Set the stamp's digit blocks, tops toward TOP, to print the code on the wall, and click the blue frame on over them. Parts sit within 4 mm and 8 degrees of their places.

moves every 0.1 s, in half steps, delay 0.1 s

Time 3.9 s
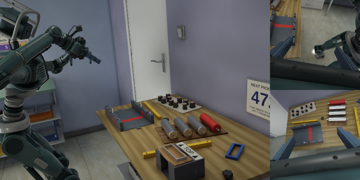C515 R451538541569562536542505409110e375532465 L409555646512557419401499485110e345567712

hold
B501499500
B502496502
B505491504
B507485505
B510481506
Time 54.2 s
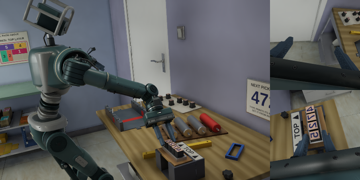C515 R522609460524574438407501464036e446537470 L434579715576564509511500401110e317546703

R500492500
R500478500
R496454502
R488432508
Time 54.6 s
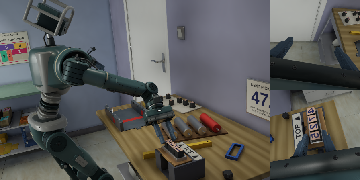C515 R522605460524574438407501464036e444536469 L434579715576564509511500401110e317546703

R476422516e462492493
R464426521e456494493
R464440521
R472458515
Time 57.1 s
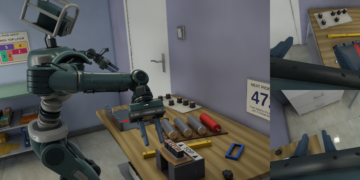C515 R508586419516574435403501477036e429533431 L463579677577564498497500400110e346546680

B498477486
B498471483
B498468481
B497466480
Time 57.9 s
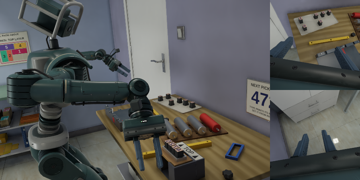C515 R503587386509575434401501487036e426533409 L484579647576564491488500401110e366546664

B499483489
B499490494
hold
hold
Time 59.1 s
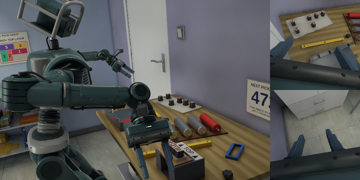C515 R512590388523576440407499463062e430534400 L489579639576564489485500401110e373546657

R599532601505430505500e552516495
R599534603506430507500e561520497
R598534606506430507500
R596534606506430507500
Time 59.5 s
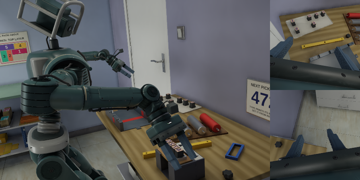C515 R531596407543579457432498427062e439536399 L489579639576564489485500401110e373546657

R594534607504428507500
R594534607502428508500
R592534605502430508500
R592534605502430508500
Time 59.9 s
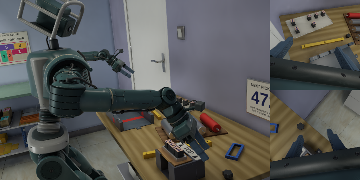C515 R550603429554583485477498403062e455540401 L489579639576564489485500401110e373546657

R590534606502430508500
R588534606502430510500
R587534604500430508500
R585532603498428509500
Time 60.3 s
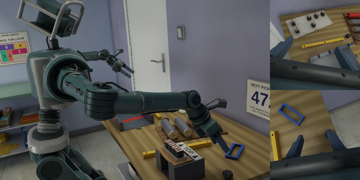C515 R572611454548586516533499406062e480549412 L489579639576564489485500401110e373546657

R582534601498430507500e605534592
R576534593498434507500
R565536579495440505500
R540540552497454505500
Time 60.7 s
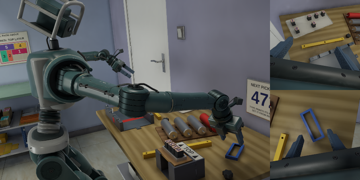C515 R586617472534588533569500428062e496554427 L489579639576564489485500401110e373546657

R516542525499470502500
R503528503498486500500
hold
hold
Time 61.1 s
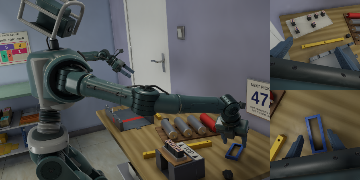C515 R590624477526589537582501443062e504560441 L489579639576564489485500401110e373546657

hold
R502516501
R505530505
R503538505
R500534502
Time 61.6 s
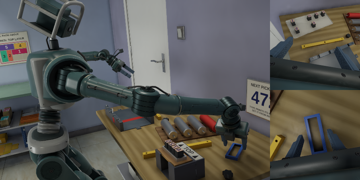C515 R591628477526589537582500442062e505562444 L489579639576564489485500401110e373546657

R500522500
hold
hold
hold
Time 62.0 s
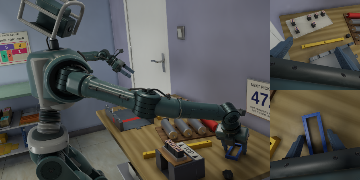C515 R591631478526589537582500442062e505564445 L489579639576564489485500401110e373546657

hold
hold
R498500500
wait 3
R500500500500500500460
R500500500500500500460
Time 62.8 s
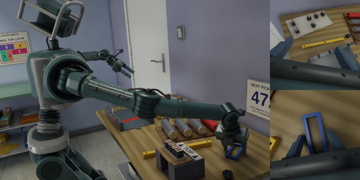C515 R591631478526589537582500442062e505564445 L489579639576564489485500401110e373546657

R500500500500500500460
R500500500500500500460
R500500502500500500490
R500500502500500500490
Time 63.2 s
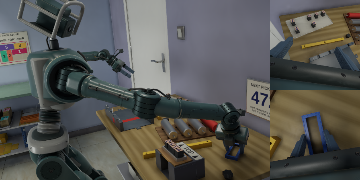C515 R591631478526589537582500442045e505564445 L489579639576564489485500401110e373546657

R500490500500498500490
R500472498500496500500
R484450494500490500500
R457434486502478500500
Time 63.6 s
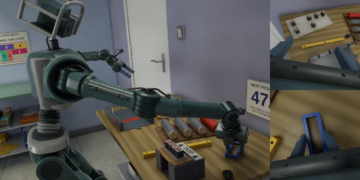C515 R590628478525589537583500444045e504561442 L489579639576564489485500401110e373546657

R429434472502468500500
R404444462502460500500
R389450459500454502500
R387446458500454502500
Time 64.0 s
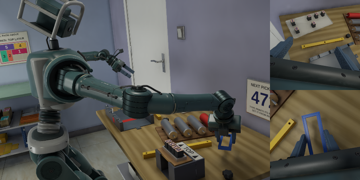C515 R574615471517589543594499465045e493554423 L489579639576564489485500401110e373546657

R391440459502456501500
R393436458502456501500
R391446457500454502500
R384462454500452502500
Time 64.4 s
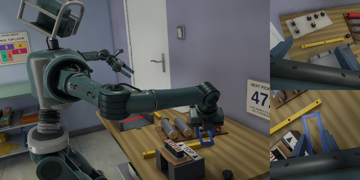C515 R551603463503589546600498496045e478548411 L489579639576564489485500401110e373546657

R382480455501452504500
R389492457503456503500
R418506467502464501500
R454522482500476502500
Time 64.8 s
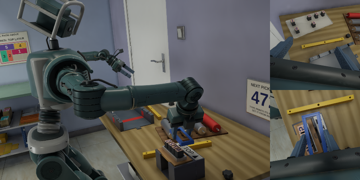C515 R528599454488588545596499528045e464542404 L489579639576564489485500401110e373546657

R484526494
R498518499500496502500
hold
R500500500
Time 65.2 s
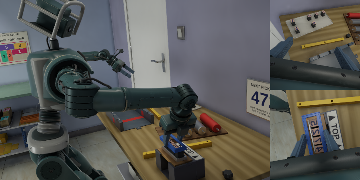C515 R525603452484588544594499535045e464542404 L489579639576564489485500401110e373546657

hold
R502500500
R504504499498500499500
R504508499
R502510500
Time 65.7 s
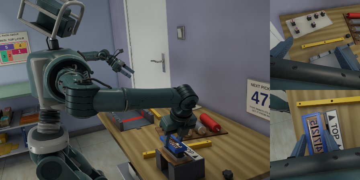C515 R525603452484588544594499535045e464542404 L489579639576564489485500401110e373546657

R502510500
R500512500
R500512500
R498512500
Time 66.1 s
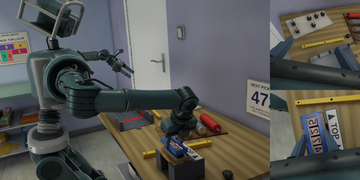C515 R525606452484589543594499535045e465543404 L489579639576564489485500401110e373546657

R500510500
R500510500
R500508500
hold
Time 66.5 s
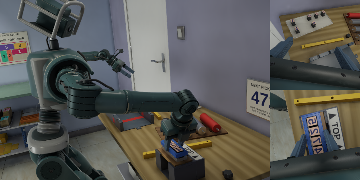C515 R525608452484589543594499535045e465543404 L489579639576564489485500401110e373546657

hold
hold
R500500502
R502502501500498498500
R502506501
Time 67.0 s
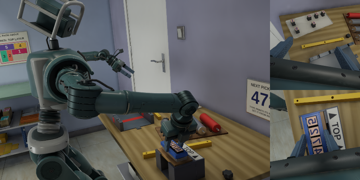C515 R525608453485589543593499536045e466543404 L489579639576564489485500401110e373546657

R500508500
R500510500
R500510500
R500510500
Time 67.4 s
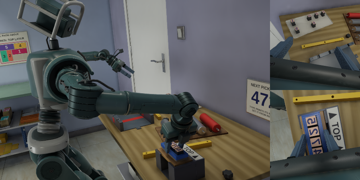C515 R526610453485589543593499536045e466543404 L489579639576564489485500401110e373546657

R500508500
R500506500
R500504500
hold
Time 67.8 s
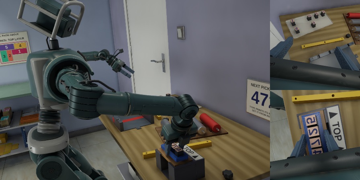C515 R526611453485589543593499536045e466543404 L489579639576564489485500401110e373546657

hold
R499506502
R499512502
R499518502
R499522504
R497526505
R498532507
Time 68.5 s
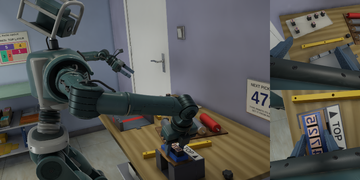C515 R526612452485589543593499536045e467544405 L488579639576564489485500401110e373546657

R496536507
R496540507
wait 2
R498530507
R497518505
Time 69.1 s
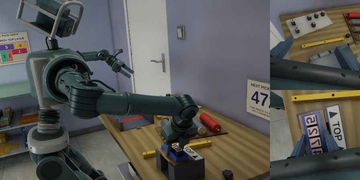C515 R526612452485589543593499536045e467544405 L488579639576564489485500401110e373546657

R499508502
R499500502
R500496502
R500494502
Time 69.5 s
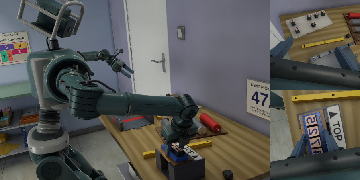C515 R526612452485589543593499536045e466544404 L489579639576564489485500401110e373547657

R500492502
hold
hold
hold
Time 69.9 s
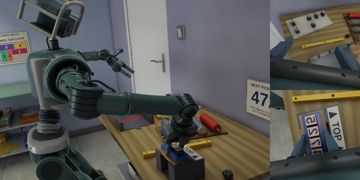C515 R526611453485589543593499536045e466543404 L489579639576564489485500401110e373546657

R498502500
R498506500502500500521
hold
hold
R500502500
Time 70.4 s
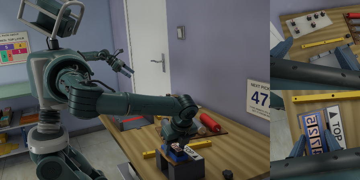C515 R525611453485589543593498536055e466543404 L489579639576564489485500401110e373546657

hold
hold
R500498500
R500480500
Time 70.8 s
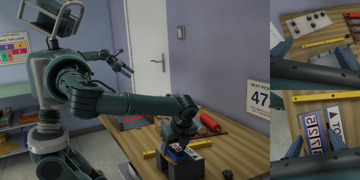C515 R525612453485589543593498536066e466543404 L489579639576564489485500401110e373546657

R498456500
R482430509
R462412520e463488484
R443408528
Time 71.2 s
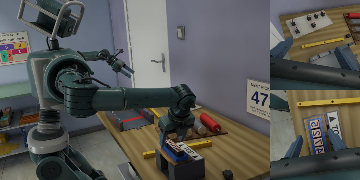C515 R521598455485589543593498536066e461541403 L489579639576564489485500401110e373546657

R436418532
R447440525
R465460519
R484482510
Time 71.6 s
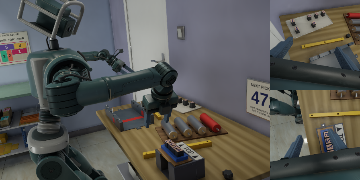C515 R510585460485589543593498536066e453539401 L489579639576564489485500401110e373546657

R495494503
hold
hold
hold
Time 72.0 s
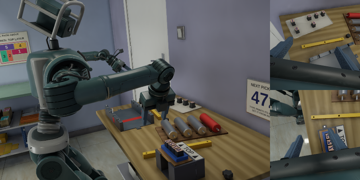C515 R510584460485589543593498536066e453539401 L489579639576564489485500401110e373546657

hold
hold
hold
hold
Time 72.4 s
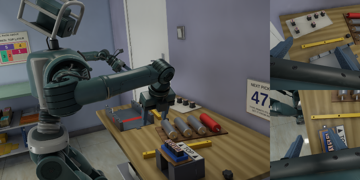C515 R510584460485589543593499536066e453539400 L489579639576564489485500401110e373546657

hold
hold
hold
hold
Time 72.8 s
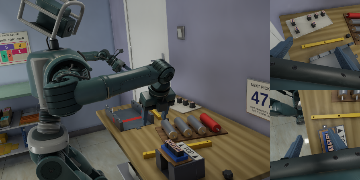C515 R510584460485589543593499536066e453539400 L489579639576564489485500401110e373546657

done
